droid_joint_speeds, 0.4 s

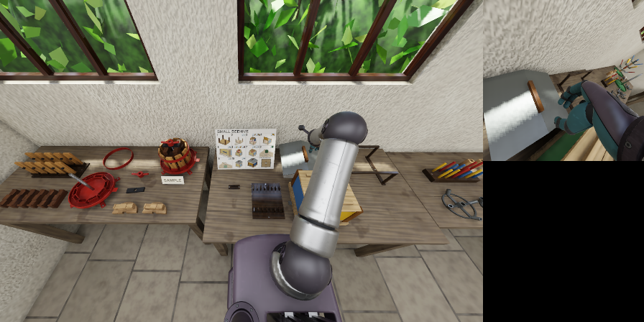R joints 22 59 2 75 114 -20 -88, 674 -283 1030, 9 0 -100, 59 -80 5, 26, tips 15 26 125, 24 67 125, 6 67 125, -10 40 66, -21 39 59. Torso joints 882. Base. Head 0 52. Camera 18 152 1761, 61 0 -79, 0 -100 0

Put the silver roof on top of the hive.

[-0.22, 0.40, -0.28, -0.40, 0.04, -0.07, 0.87, 0.73, 0.000, 0.000, 0.000, 0.000, 0.000, 0.000, 0.000, 0.000, 0.000, 0.000, 0.000, 0.000, 0.000, 0.000, 0.000, 0.000, 0.000, 0.000, 0.000, 0.00, 0.00]
